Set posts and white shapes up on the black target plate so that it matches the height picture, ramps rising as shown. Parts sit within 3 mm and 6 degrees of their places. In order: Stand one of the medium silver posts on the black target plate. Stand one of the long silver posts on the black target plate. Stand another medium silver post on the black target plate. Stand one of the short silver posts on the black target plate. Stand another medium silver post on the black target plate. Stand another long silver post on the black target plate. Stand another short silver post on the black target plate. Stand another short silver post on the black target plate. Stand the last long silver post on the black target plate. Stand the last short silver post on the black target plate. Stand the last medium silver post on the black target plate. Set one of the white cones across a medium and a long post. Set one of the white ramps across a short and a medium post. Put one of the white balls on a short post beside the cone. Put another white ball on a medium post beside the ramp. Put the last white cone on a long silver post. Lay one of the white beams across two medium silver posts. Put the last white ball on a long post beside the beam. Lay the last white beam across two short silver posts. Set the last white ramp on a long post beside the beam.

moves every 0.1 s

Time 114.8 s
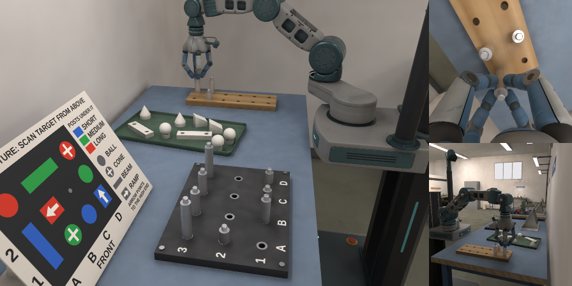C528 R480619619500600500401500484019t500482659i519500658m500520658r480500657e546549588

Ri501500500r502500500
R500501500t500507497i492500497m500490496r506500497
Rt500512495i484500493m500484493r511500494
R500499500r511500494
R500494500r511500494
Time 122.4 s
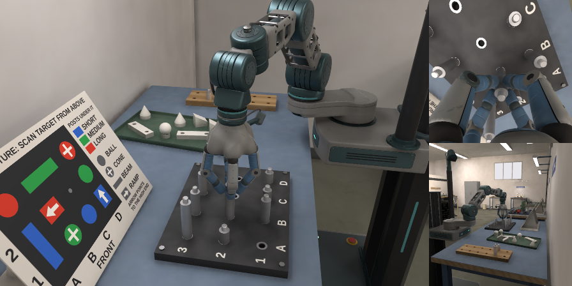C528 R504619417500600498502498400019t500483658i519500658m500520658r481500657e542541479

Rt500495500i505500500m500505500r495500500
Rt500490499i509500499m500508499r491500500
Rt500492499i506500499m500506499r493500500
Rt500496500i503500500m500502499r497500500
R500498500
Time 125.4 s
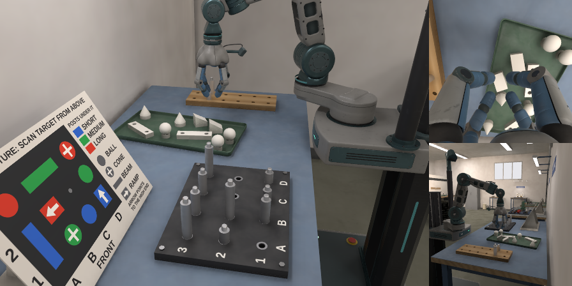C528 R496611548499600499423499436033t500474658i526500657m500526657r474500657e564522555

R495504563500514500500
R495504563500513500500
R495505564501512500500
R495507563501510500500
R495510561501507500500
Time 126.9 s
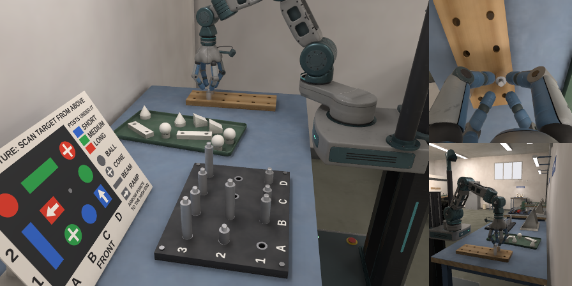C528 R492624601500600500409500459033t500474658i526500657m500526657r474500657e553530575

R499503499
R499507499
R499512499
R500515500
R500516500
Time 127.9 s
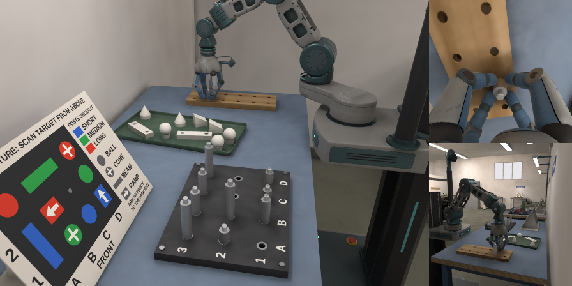C528 R492634600500600500409500459025t500479658i522500657m500523657r477500658e550533576

Rt500506500i495500500m500495500r506500500
Rt500506500i495500500m500495500r506500500
Rt500506500i495500500m500495500
Rt500502499i499500500m500499500r501500500
R500501500t500506496i493500496m500492496r508500496
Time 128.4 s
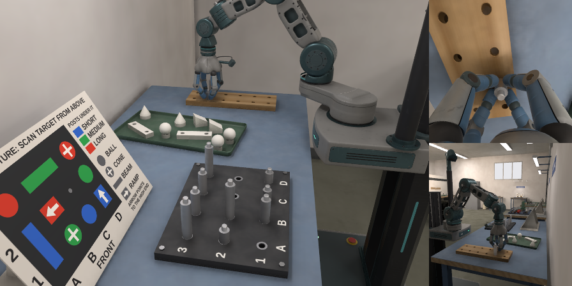C528 R492634600500600500409500459019t500482659i519500658m500520658r481500658e550533576

Rt500511494i486500492m500485492r515500492
Rt500514492i481500489m500481489r519500489
R500499500t500513493i482500490m500482490r518500490
R500494500i483500491e505500502
R500487499t500512494
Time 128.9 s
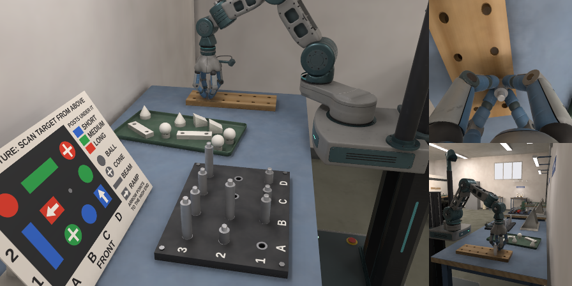C528 R492632600500600500409500459016t500484657i518500657m500518657r483500657e550533576

R501480496
R501475489500499500500
R503475472
R507477455500498500500
R508483443500495500500
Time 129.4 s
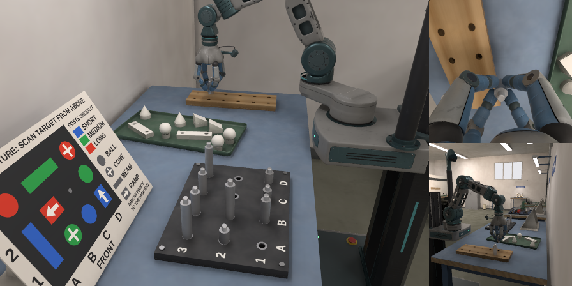C528 R494620586500600500410500456016t500484657i518500657m500518657r483500657e557527570

R509489439500493500500
R509494437499491499500
R509495436499488499500
R510495436500486500500
R510495436500484500500
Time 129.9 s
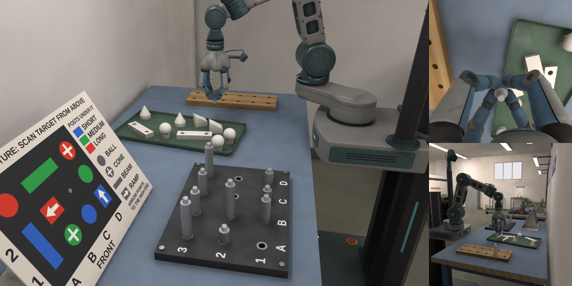C528 R498617556499600500419500441016t500484657i518500657m500518657r483500657e564522557

R510495436499484499500
R509496436499484499500
R509496436499483499500
R509495436500483500500
R509495437500484500500
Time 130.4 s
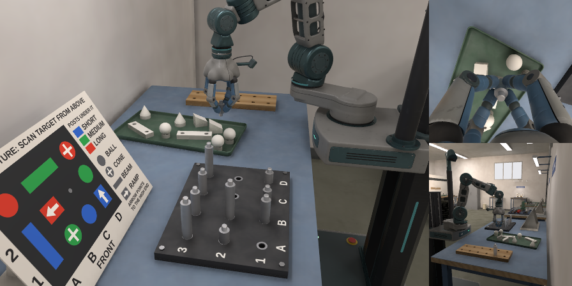C528 R503615519500600500442500418016t500484657i518500657m500518657r483500657e564521546

R510496437499484500500
R509496437499484499500
R509495436500484500500
R509495436500484500500
R510496436499484500500
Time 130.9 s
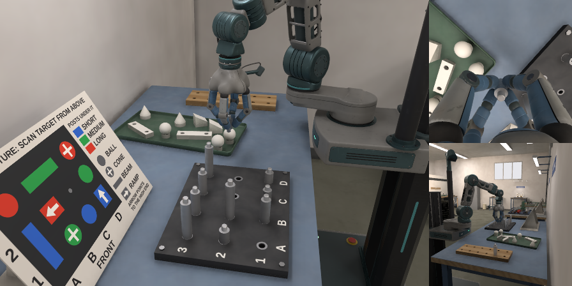C528 R508612485500600500469500405016t500484657i518500657m500518657r483500657e559522532

R509496437499484500500
R509495437500484500500e487509464
R510495436500484500500e488510461
R510496437499483500500
R509496436499483500500
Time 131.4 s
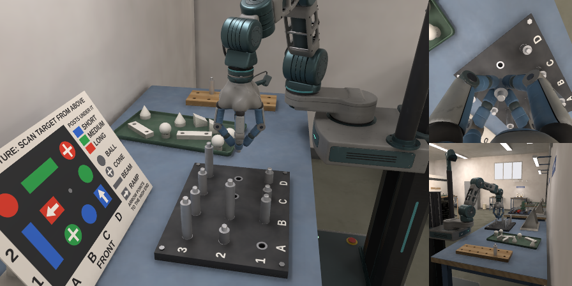C528 R512610452500600500498500400016t500484657i518500657m500518657r483500657e552526511

R509496436499484500500
R510495437499485500500
R510496437499486500500
R509497436499488501500
R509498436499490501500
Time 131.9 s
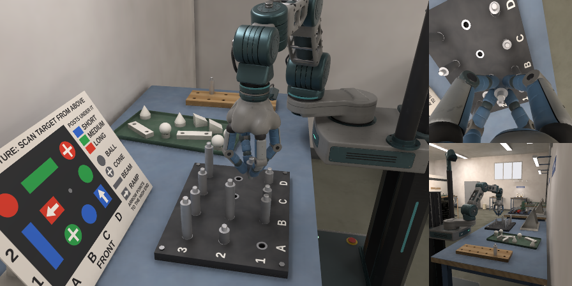C528 R516608418501600500523500403016t500484657i518500657m500518657r483500657e549534485

R510502437500493501500
R509508441500496500500
R507517453499498500500
R504525468
R502534485499500501500
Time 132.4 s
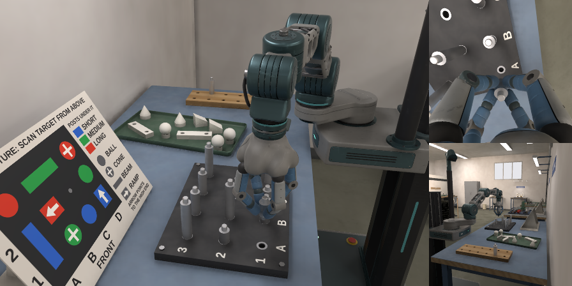C528 R520616393501600501529500404016t500484657i518500657m500518657r483500657e549547460

R500539495
R499534501
R499524502
R500512501
hold
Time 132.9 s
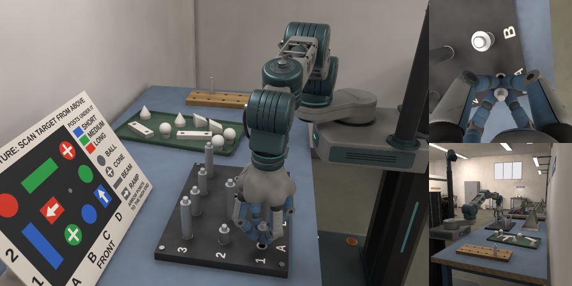C528 R520629393500600500529500404016t500484657i518500657m500518657r483500657e548552458

hold
hold
R500501501499500500500
R500502502
R500502502499500500500
R500503502499500500500
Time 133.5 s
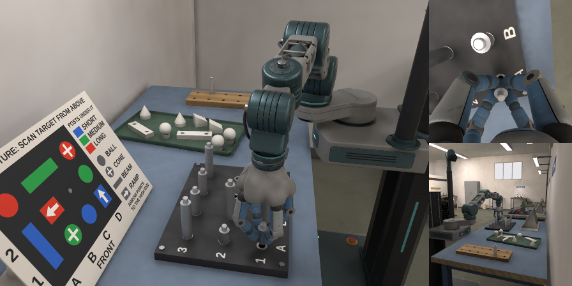C528 R520630393500600499529499404016t500484657i518500657m500518657r483500657e548551459

R500504501
R500505501
R500506500
R500506500
R500506500
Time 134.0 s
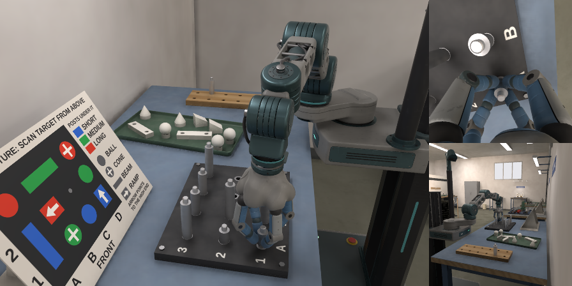C528 R520633394500600499529498404016t500484657i518500657m500518657r483500657e548552459

R500505501
R500504500t500511495m501481490
R500502500
hold
hold
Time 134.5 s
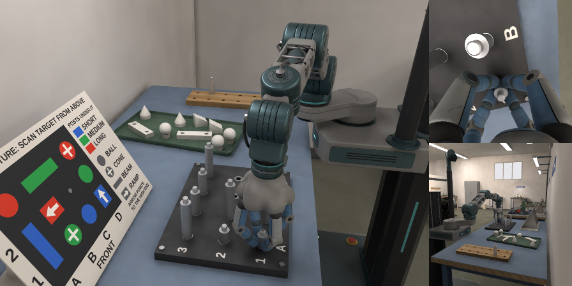C528 R520634394500600498529498404017t500483657i518500657m500519657r482500657e548552459

Rt500506497i491500496m500490495r509500495
Rt500500499i501500500m500501500r501500500
Rt500498500i502500500m500502500r498500500
Rt500496500i504500500m500504500r496500500
Rt500491500i507500500m500507500r492500500
Ri508500500m500507500r492500500
Rt500495500i504500500m500504500r495500500
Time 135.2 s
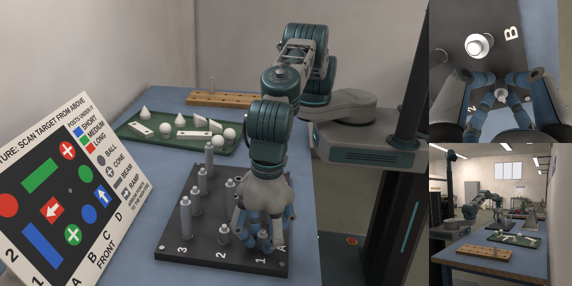C528 R520635394500600498529498404033t500474657i526500657m500526657r474500658e548552459

Rm500501500
R500495500
R500487500
R500474500
R500460501e502491505
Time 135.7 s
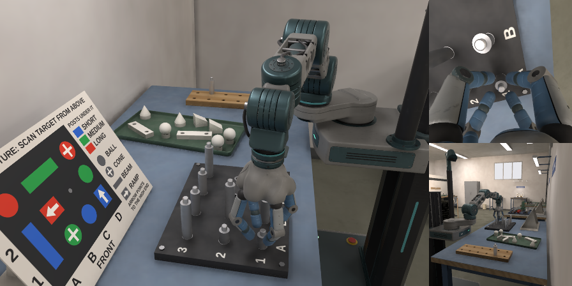C528 R520629394500600498529498404034t500474657i526500657m500526657r474500657e548550460

R499454508
R498455520
R496462536500501499500
R493471551500503499500
R492480561500505500500
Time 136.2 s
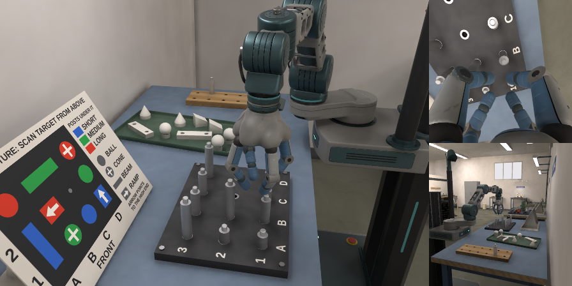C528 R518607410500600498527498404034t500474657i526500657m500526657r474500657e549539474

R492487565501508500500
R493492566501511499500
R492496565501514499500
R492498566501516499500
R492500566501517499500
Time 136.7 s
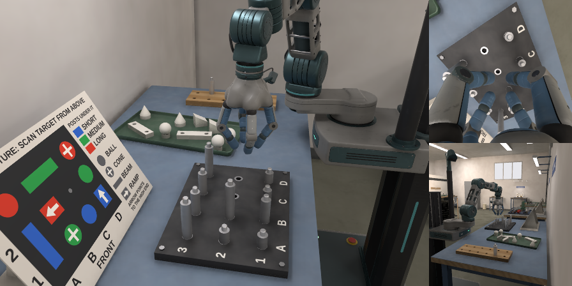C528 R514604445500600498504498400034t500474657i526500657m500526657r474500657e552527503

R491501566501518499500
R491501566501519499500
R492501565501519500500
R492501565501519500500
R492501565501519499500
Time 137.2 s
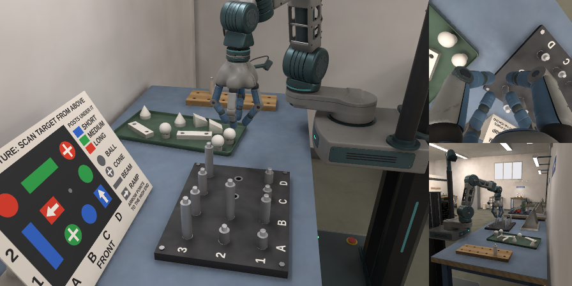C528 R511605476499600498473498404034t500474657i526500657m500526657r474500657e559521528

R492501565501519499500
R492501565501519500500
R492500565501519500500
R492500565501518499500
R492501565500518499500
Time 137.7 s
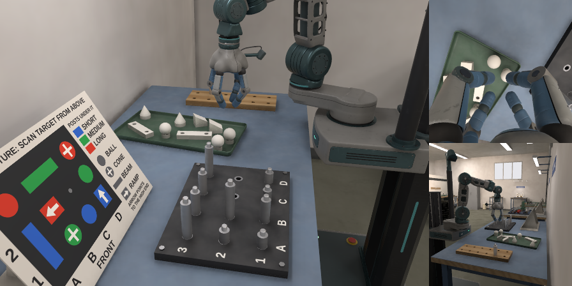C528 R507605514500600499439499420034t500474657i526500657m500526657r474500657e568520545

R492501564500519500500e511500524
R492501565501519500500e508501522
R492501565501519500500
R492501564501519500500
R492501564501519500500
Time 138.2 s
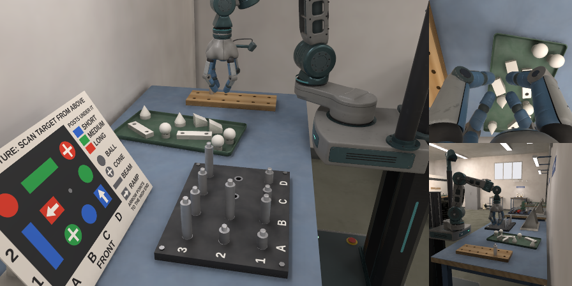C528 R503606548500600499416499446034t500474657i526500657m500526657r474500657e572520555

R492501565501519500500
R492501565501518500500
R492501565501518500500
R492501565500517500500
R491501564500515500500
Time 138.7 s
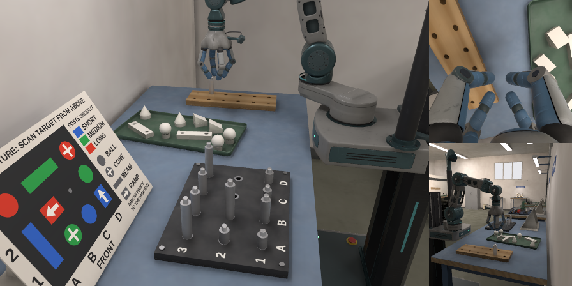C528 R499606582500600499403500476034t500474657i526500657m500526657r474500657e568522564

R492502564501512500500
R492504564501509501500
R492509560501506501500
R493515553501504500500
R494520538
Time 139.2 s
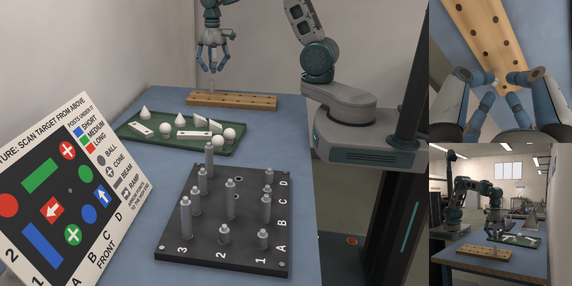C528 R496611613501600499401501489034t500474657i526500657m500526657r474500657e558529578

R496521520
R498515507
R499507500
hold
hold
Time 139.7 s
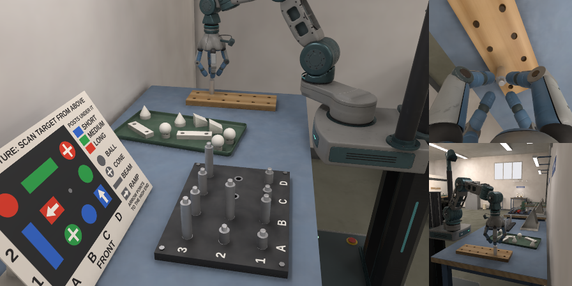C528 R496616617500600499401500489034t500474657i526500657m500526657r474500657e555532581

hold
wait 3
R499500500
hold
hold
hold
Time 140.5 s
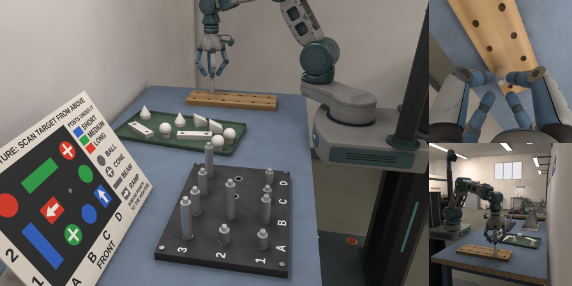C528 R495616616500600500401500488034t500474657i526500657m500526657r474500657e555532581

R500504499
R500508498501499501500
R500512499
R501514500
R501517500
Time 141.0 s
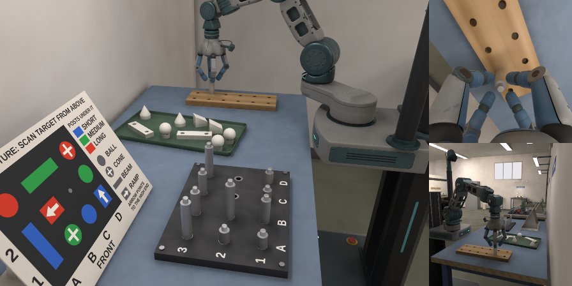C528 R495621616499600500401499488034t500474657i526500657m500526657r474500657e554532581

R500516500
R500511500
R500507500t500505500i496500500m500495500r505500500
hold
Rt500505500i496500500m500495500r505500500
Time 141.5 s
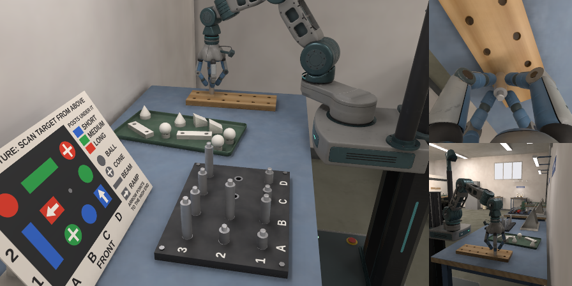C528 R495627616499600500401499488026t500478657i523500657m500523657r477500657e553533582

Rt500505500i496500500m500495500r505500500
R500500500t500505500i496500500m500495500r505500500
Rt500505500i496500500m500495500r505500500
Rt500500499i496500500m500499500r503500500
Rt500503498i498500499m500496498r504500498
Rt500507497i491500496m500489495r510500495
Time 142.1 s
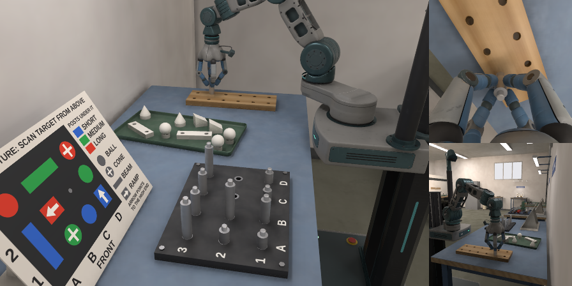C528 R495626616499600501401499488020t500481657i519500658m500519658r481500658e553533582

Rt500512495i485500492m500483491r517500491
R500499500t500513494i483500491m500481490r519500490
R500494500i483500491r518500490
R500487499
R501479495e508496497
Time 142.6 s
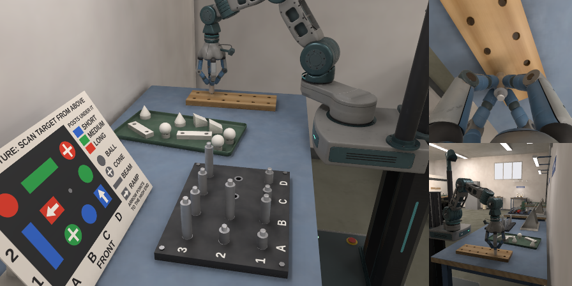C528 R495624616499600501401499488016t500483657i518500657m500518657r483500657e554533582

R502475488e510493494
R504476472500499500500
R505480454500496500500
R506486441500491499500
R507491437499486499500
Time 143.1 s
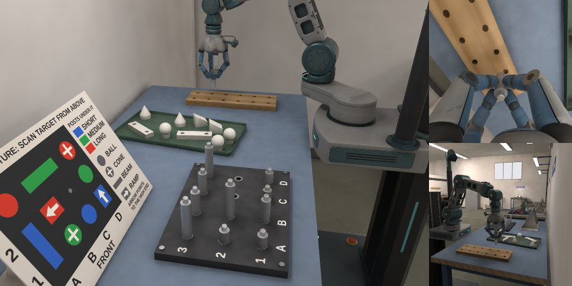C528 R497613598499600501402499481016t500483657i518500657m500518657r483500657e562526572

R508496436499481499500
R508498435499477500500
R508498435500475500500
R508498435500474499500
R507498435499474499500
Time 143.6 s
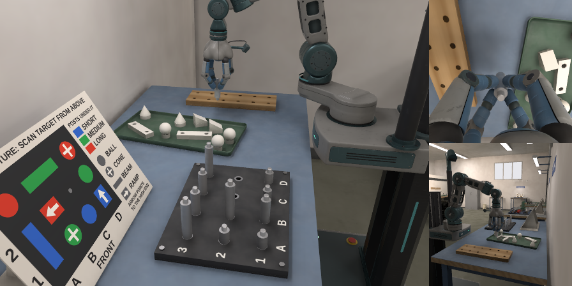C528 R501612564499600501417500444016t500483657i518500657m500518657r483500657e569521560

R507498435499474499500
R508497435499474500500
R508497435499475500500
R508498436500475499500
R507498436500475499500
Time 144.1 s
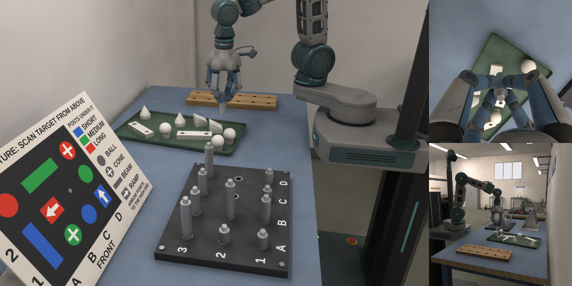C528 R505611530499600500452500413016t500483657i518500657m500518657r483500657e569520551

R507498435499474500500
R508498435499474500500
R508498436499475500500
R508498435500475500500
R508499436500476500500
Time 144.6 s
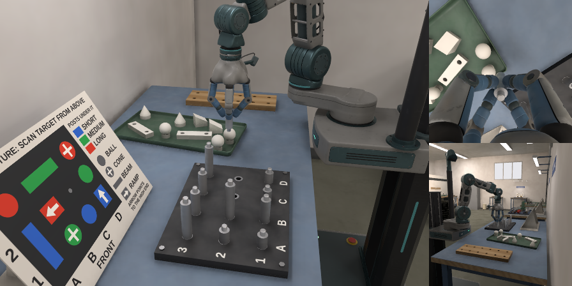C528 R508610496499600500496500400016t500483657i518500657m500518657r483500657e562521538

R508501435499478500500
R507504436499482500500
R507509438500487500500e483511460
R507516446500493500500
R506523457499497500500
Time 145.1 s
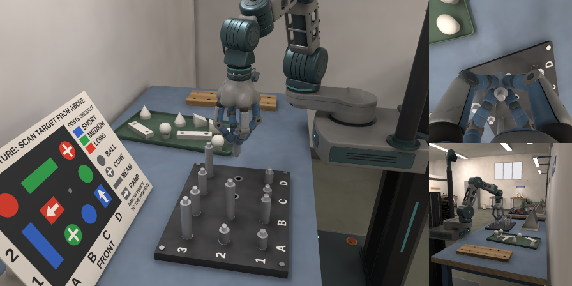C528 R511612465500600501525501403016t500483657i518500657m500518657r483500657e553525517

R503524474
R501520489
R500511499
R500504501
hold
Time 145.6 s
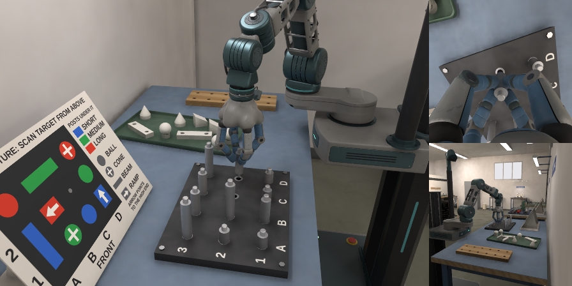C528 R512622456500600500526500403016t500483657i518500657m500518657r483500657e551528510

hold
hold
hold
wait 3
R500501501
R500504502499500500500
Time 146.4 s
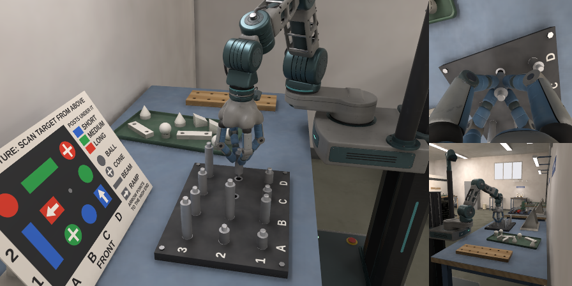C528 R512622456500600499526499403016t500483657i518500657m500518657r483500657e551528510

R500505502
R500505501
R500506500
R500507500t500511495i483500490r516500491
R500506500
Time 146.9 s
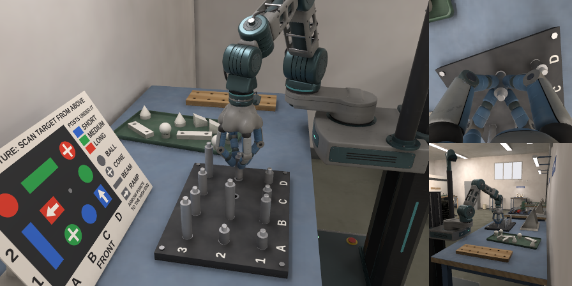C528 R512626456500600499526499403016t500483657i518500657m500518657r483500657e550529510

R500505500
R500504500
hold
R500501500
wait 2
Rt500505497i491500495m500490495r508500496
Rt500501500i500500501m500501500r500500501
Rt500498500i502500500m500502500r498500500
Rt500496500i504500500m500504500r496500500
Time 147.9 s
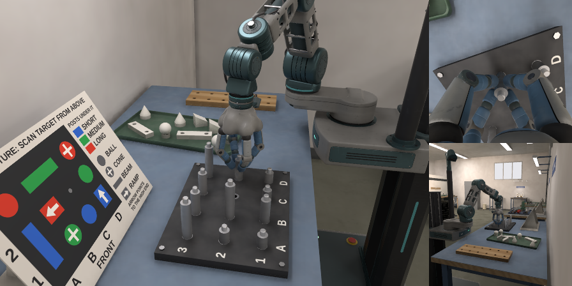C528 R512627456500600499526499403019t500482657i520500657m500520658r481500658e550529510

Rt500492499i507500499m500506499r493500499
Rt500492500i508500500m500506500r493500500
Rt500495500i504500500r495500500
Ri501500501
R500495500
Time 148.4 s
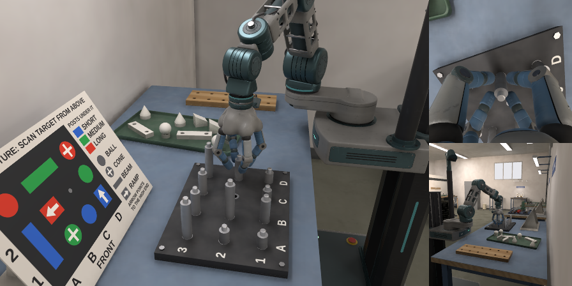C528 R512627456500600499526499403033t500474657i526500657m500526657r474500657e550529510

R500488501
R498477506
R493468513
R487466526500502500500t500492500i508500500m500508500r492500500
R480471540501505499500
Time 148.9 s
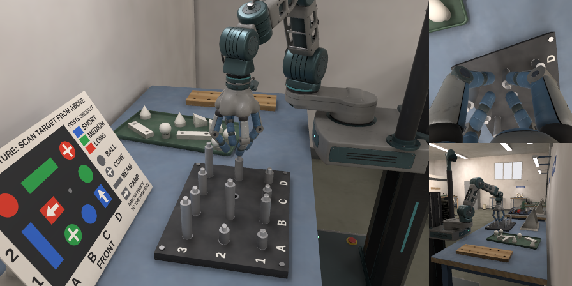C528 R510615462499600498525498403036t500472657i527500658m500527658r473500657e552526516

R475479550501510499500
R473489553500516500500
R472496555500521500500m500501500
R472500556501524500500
R472503555501525500500
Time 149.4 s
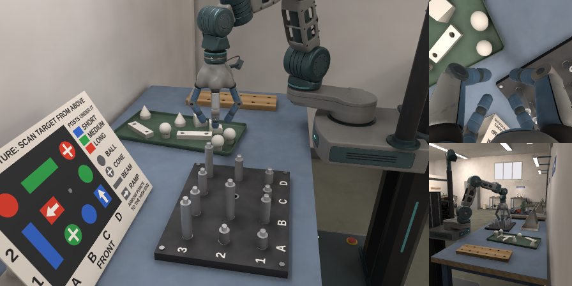C528 R496609490500600499495499400049t500466657i534500658m500534658r466500657e553524531

R473506554501525500500
R473507555501525500500
R472508555501525500500
R472509555501525500500
R472509554500524500500
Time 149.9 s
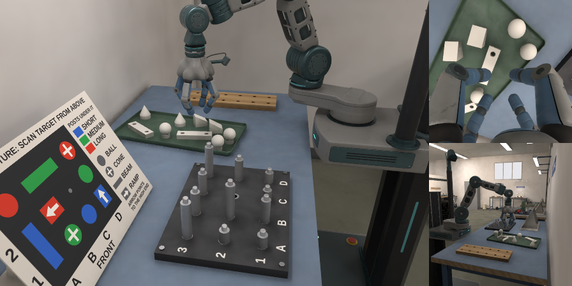C528 R482613519500600500451500413049t500466657i534500658m500534658r466500657e547526540

R472510554500523500500
R473512554501521500500
R475516549501515500500
R479521541500508501500
R486523529500504501500e486514514
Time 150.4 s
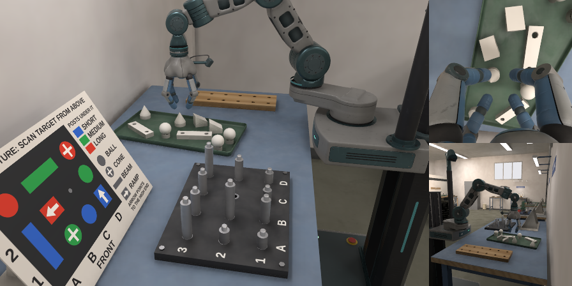C528 R470619544501600500427501432049t500466657i534500658m500534658r466500657e536532549

R493521515e491511508
R497514504e496506502
R499506500
hold
hold
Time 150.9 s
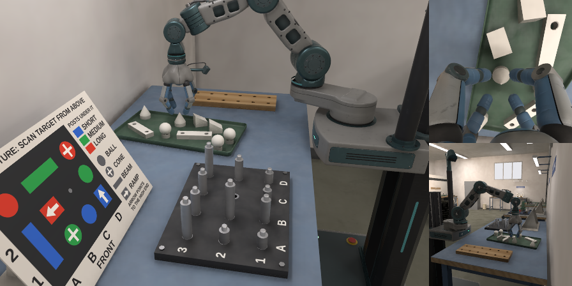C528 R467627550501600500425500434049t500466657i534500658m500534658r466500657e534536551

hold
hold
hold
R500503499
R499507498501499501500
R499512498
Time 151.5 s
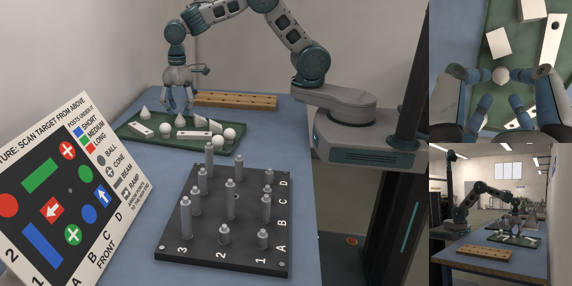C528 R467628549500600500425500434049t500466657i534500658m500534658r466500657e533536551

R500516500
R500518500
R500518500
R500516499
R500514500
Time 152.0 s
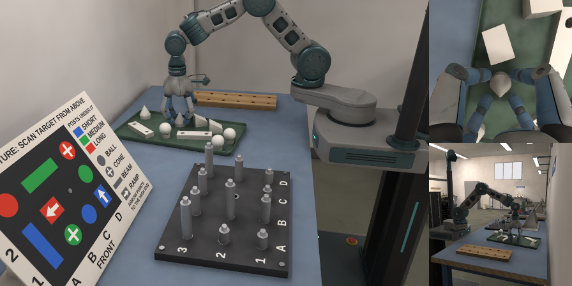C528 R466636549500600501426500433049t500466657i534500658m500534658r466500657e531539550

R501510500
R500506500
R500503500
hold
hold
